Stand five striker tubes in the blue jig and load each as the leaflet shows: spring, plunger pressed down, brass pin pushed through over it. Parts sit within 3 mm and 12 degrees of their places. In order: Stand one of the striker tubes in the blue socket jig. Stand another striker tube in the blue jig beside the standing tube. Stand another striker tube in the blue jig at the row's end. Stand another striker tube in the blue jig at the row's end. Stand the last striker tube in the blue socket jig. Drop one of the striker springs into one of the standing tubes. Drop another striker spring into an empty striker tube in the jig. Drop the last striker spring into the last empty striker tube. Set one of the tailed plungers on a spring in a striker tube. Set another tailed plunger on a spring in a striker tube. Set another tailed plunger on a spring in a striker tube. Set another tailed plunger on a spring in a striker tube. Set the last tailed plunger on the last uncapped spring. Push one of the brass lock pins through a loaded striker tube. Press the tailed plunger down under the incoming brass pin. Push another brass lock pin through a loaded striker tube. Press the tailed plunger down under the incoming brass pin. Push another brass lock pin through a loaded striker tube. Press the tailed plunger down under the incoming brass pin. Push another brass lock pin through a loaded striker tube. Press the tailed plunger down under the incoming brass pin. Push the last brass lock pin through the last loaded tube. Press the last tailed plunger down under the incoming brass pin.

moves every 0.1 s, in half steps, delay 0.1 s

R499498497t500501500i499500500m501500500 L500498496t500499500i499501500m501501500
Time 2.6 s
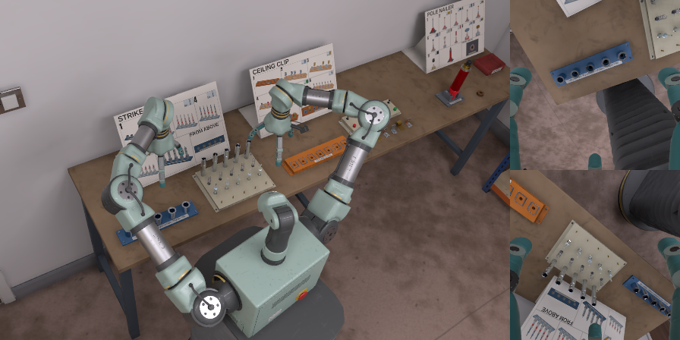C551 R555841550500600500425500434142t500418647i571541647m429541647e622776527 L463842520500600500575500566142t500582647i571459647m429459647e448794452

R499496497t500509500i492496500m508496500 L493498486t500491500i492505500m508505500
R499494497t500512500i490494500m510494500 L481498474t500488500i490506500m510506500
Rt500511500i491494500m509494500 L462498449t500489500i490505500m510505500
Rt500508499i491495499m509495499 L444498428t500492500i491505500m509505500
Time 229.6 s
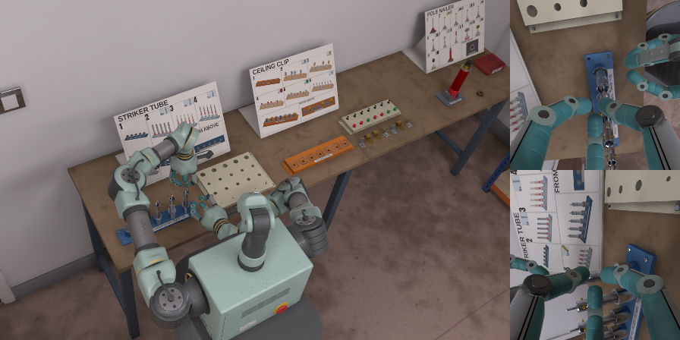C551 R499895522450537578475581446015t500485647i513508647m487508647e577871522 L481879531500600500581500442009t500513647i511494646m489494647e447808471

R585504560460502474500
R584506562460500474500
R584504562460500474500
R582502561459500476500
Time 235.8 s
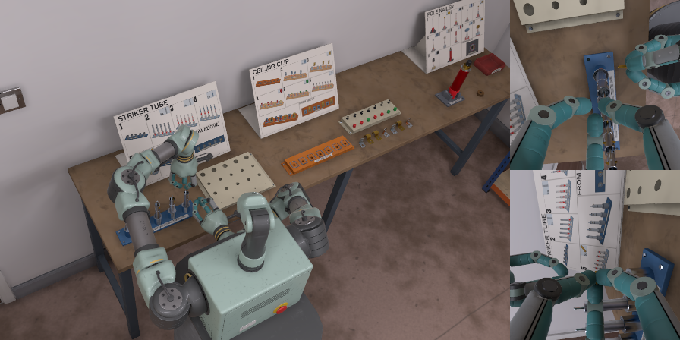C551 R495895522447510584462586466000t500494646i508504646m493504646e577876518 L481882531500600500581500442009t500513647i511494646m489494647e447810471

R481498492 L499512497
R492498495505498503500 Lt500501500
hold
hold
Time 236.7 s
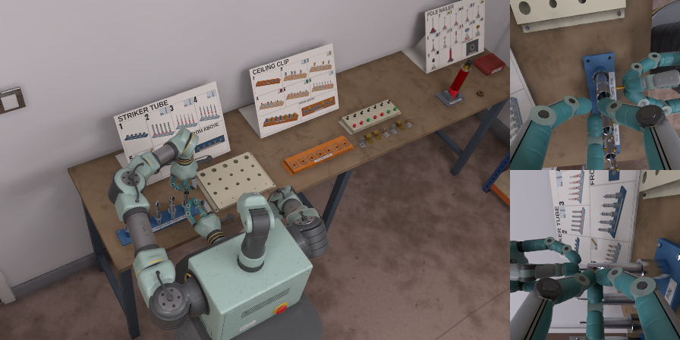C551 R491894521446500584457586473000t500494646i508504646m493504646e572878517 L481885531500600500581500442009t500513646i511494646m489494647e447812471

R494498506
R494498506
R494496506
Lt500501501
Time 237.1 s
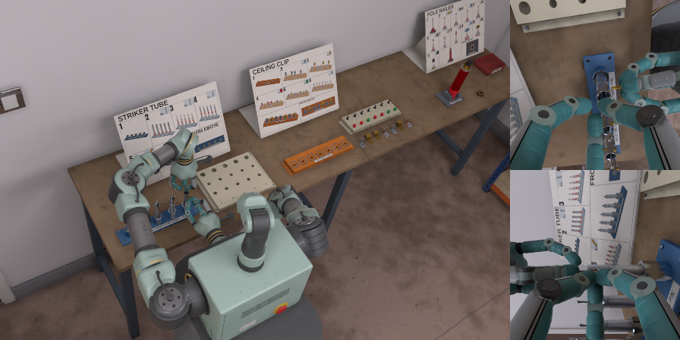C551 R490894522447500584457586473000t500494646i508504646m493504646e572877517 L481885531500600500581500442009t500513646i511494646m489494647e447812471

R496496502
R497498501
R497498501
Lt500501500
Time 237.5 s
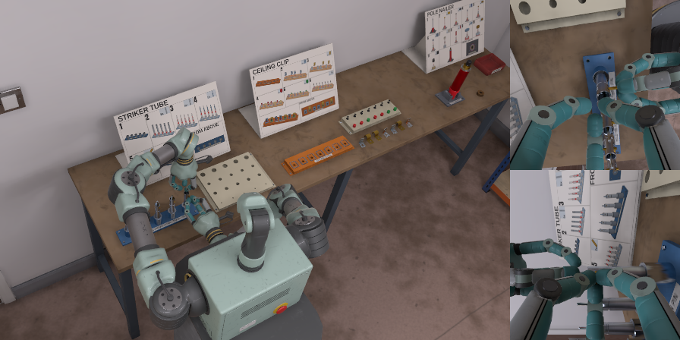C551 R490894523446500584457586473000t500494646i508504646m493504646e572876518 L481885531500600500581500442009t500513647i511494646m489494647e447812471

hold
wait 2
R498496496
R497496498
R496498500
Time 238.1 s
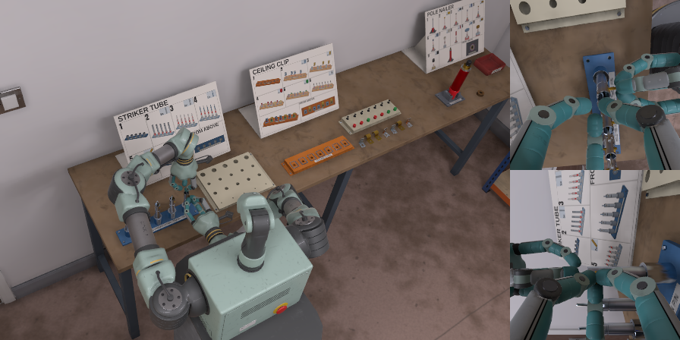C551 R489894523446500584457586473000t500494646i508504646m493504646e571876518 L481885531500600500581500442010t500513647i511494646m489494647e447812471

R495498504
R497498505
R497496505
R498498503
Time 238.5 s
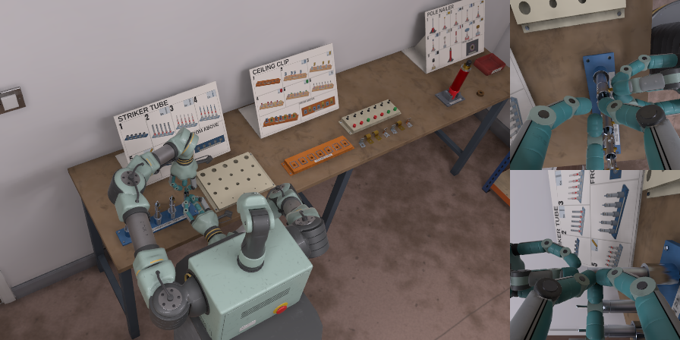C551 R489894524446500584457586473000t500494646i508504646m493504646e571876518 L481885531500600500581500442010t500513647i511494646m489494647e447812471

hold
hold
hold
Rt500503499i495498498m505498498
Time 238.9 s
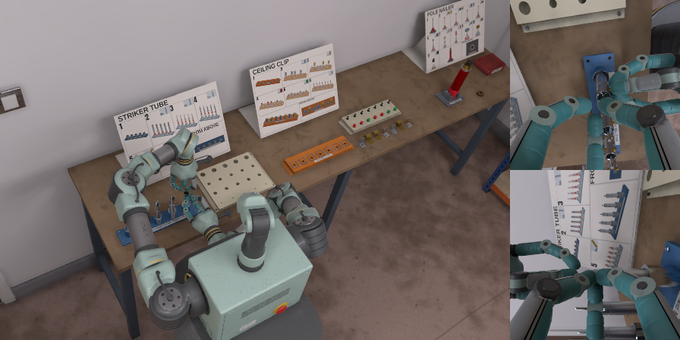C551 R488894525446500584457586473000t500494646i508504646m493504646e571875518 L481885531500600500581500442010t500513647i511494646m489494647e447812471

Rt500501499i498499499m502499499
Rt500499500i501500500m499500500
Rt500498500i502501500m498501500
Rt500497500i503502500m497502500
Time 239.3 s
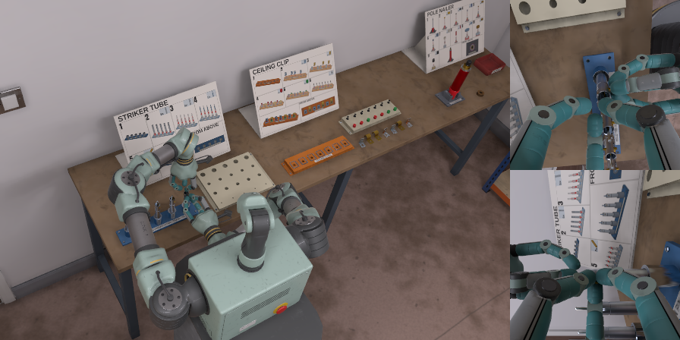C551 R488894525446500584457586473002t500492647i509505647m492505647e571875518 L481885531500600500581500442010t500513647i511494646m489494647e447812471

Rt500497500i503502500m497502500
Rt500496500i501501500
Lt500500501
hold
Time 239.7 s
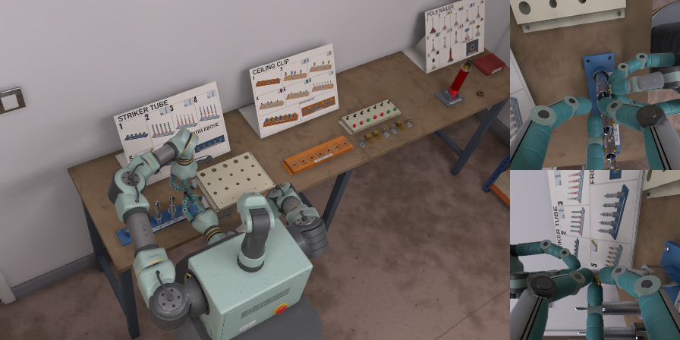C551 R488894525446500584457586473009t500488647i512507647m489506647e571875518 L481885531500600500581500442010t500513647i511494646m489494647e447812471

R502498494
R503498488
R503500488
R502500489 Lt500501500
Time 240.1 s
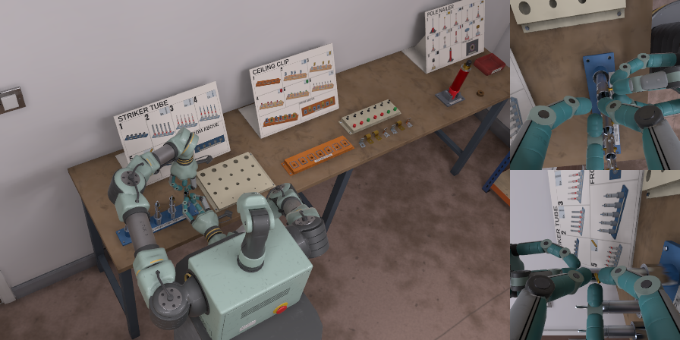C551 R489894524446500584457586473010t500487647i511507647m489507647e571876518 L481885531500600500581500442009t500513647i511494646m489494647e447812471

R500498493
hold
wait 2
Rt500505500i496498500m505497500 Lt500501499
hold
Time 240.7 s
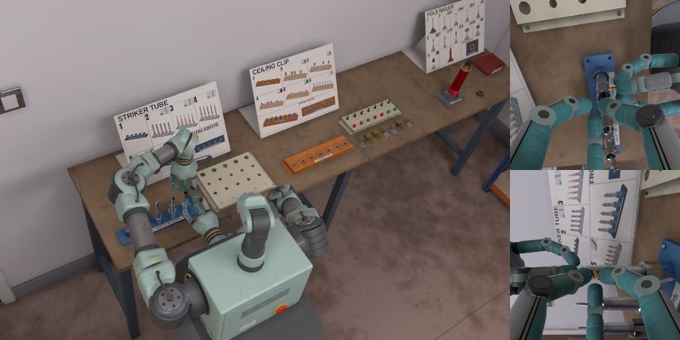C551 R489894523446500584457586473010t500487647i511507647m489507647e571877517 L481885531500600500581500442009t500513647i511494646m489494647e447812471

Rt500505500i496497500m505497500 Lt500501500
Rt500505500i495497500m505497500
Ri495497500m504498499
R499496502t500505498i495497497m506496496
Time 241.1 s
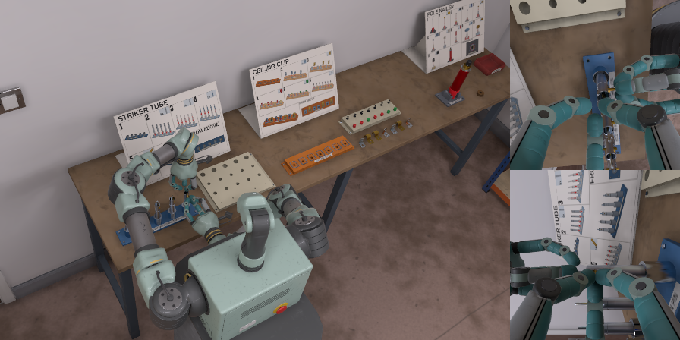C551 R489894523446500584457586473000t500492647i508504647m493504648e571877517 L481885531500600500581500442010t500513646i511494646m489494647e447812471

R498496503t500506497i493496496m508495495
R498496506t500510495i488493492m513492492 Lt500500501
R498498506t500515492i483490488m518489488
Rm518489487
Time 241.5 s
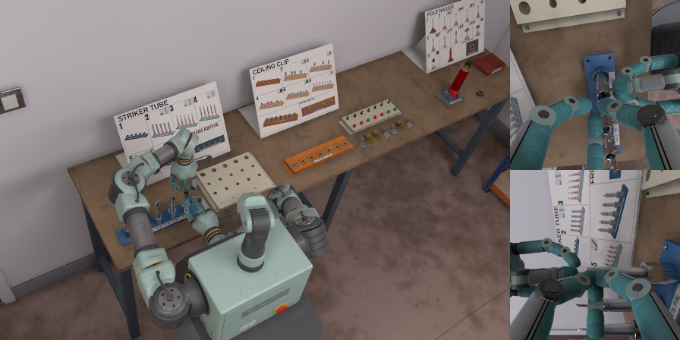C551 R489894524446500584457586473000t500494647i505503647m495504647e571876518 L481885531500600500581500442010t500513646i511494646m489494647e447812471

Rt500514492i484490489m517489488
hold
Rt500511493i486492491m514491490
Rt500505497i495497497m506496496
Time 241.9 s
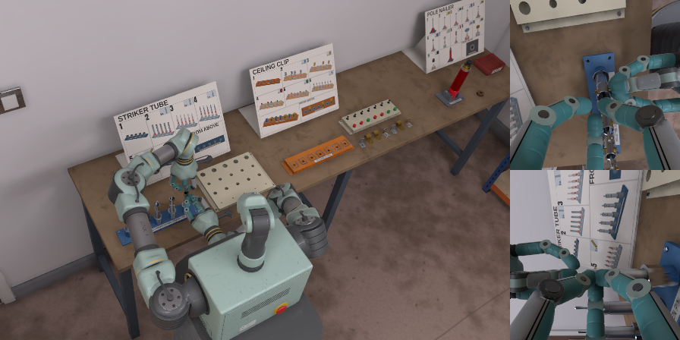C551 R489894524446500584457586473000t500494647i506503647m495504647e571876518 L481885531500600500581500442009t500513647i511494646m489494647e447812471

Rt500504497i495498497m505496496
Lt500501500
R504498491t500501499i498499498m502498498 L499486497t500510500i507496500m493496500
R515498477t500485501i512507501m488506501e503506495 L500466496t500520500i514492500m485492500
R532496473493500496500t500472501i524514501m473514501 L500442496t500531499i521488500m479488500
R549494484485500490500t500471500i529517500m471516500 L500422493t500526499i521488500m479488500
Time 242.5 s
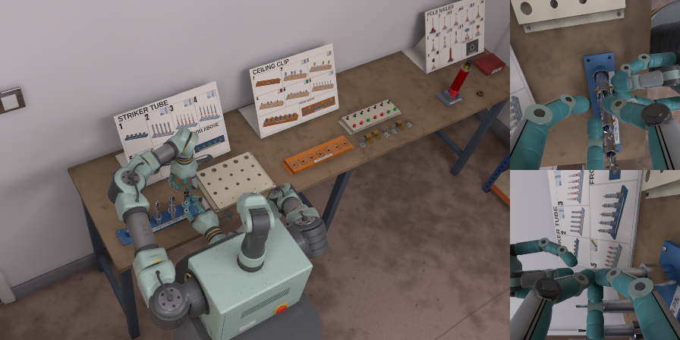C551 R489894523446500584457586473004t500490647i508505647m492505647e572876518 L481883531500600500581500442024t500522647i517490646m484490646e447811471

R560490503475500484500t500477499i522513499m478513499 L496410481t500512500e488450485
R563486520466500478500 L492406464t500502500e475446476
R560482529463500476500m495503499 L486406448t500498501e462442466
R551478531461500475500t500499499i501501499m499501499 L482408436e457442460
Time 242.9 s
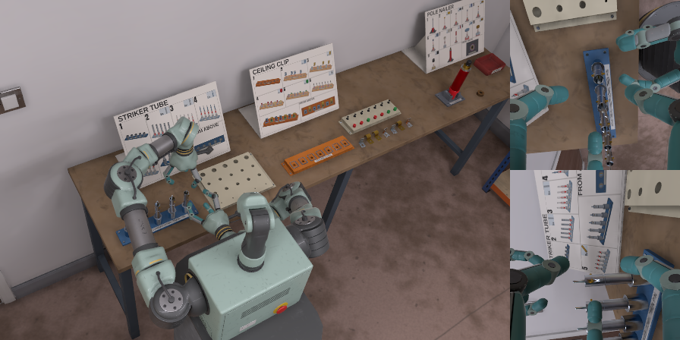C551 R499894523447516583465585461068t500458647i536521647m464521647e581873520 L481869528500600500581500442070t500545646i536479646m464479647e444802468

R544474531460500474500 L482416436t500499500e460448459
R541472532460500474500 L485432442e470456466
R540472533460500474500 L490454460
R541474536460500474500
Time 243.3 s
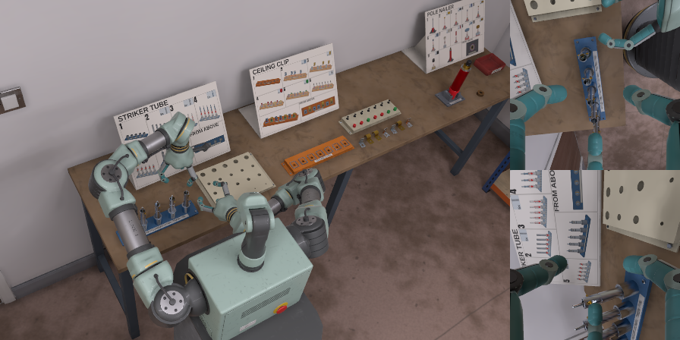C551 R508891529452544576478578441070t500457646i537522646m463522646e591860527 L478854518500600500581500442070t500543647i537478646m463479647e437791461

R539472535460500474500
R539472535460500474500
R539472532461500475500
R535474530463502476500
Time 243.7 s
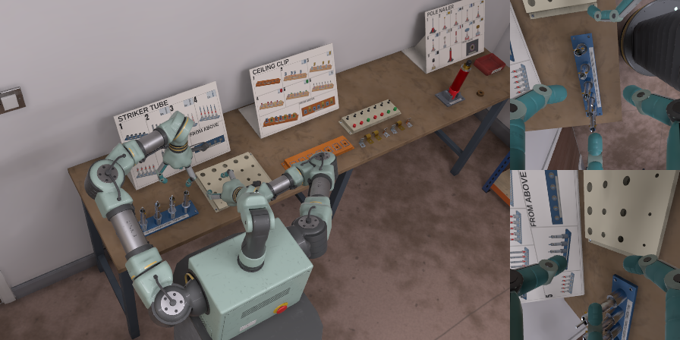C551 R515888535459565564488566426070t500457646i537522646m463522646e600843531 L478851516500600500581500442070t500543646i537478646m463479647e436789459

R530478524467502481500
R521482519475500486500
R514488511484500492500
R507492504492500495500
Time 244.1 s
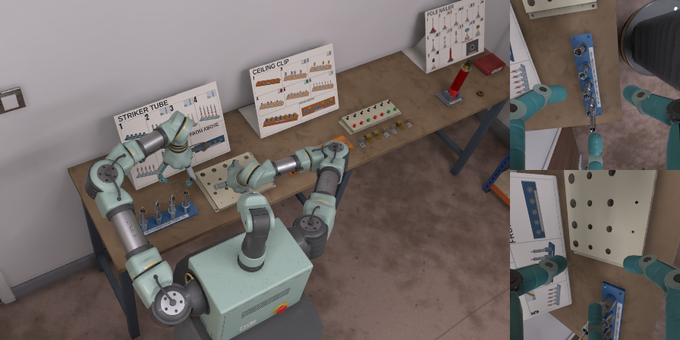C551 R521884540470583547496548413070t500457646i537522646m463522646e606831532 L478851516500600500581500442070t500543646i537478646m463479647e436789459

hold
hold
hold
hold
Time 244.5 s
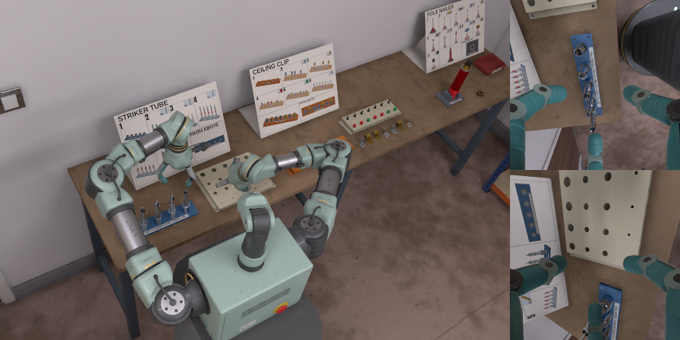C551 R522884541472585544497545411070t500457646i537522646m463522646e607830532 L478852516500600500581500442070t500543646i537478646m463479647e436789459

hold
hold
hold
hold
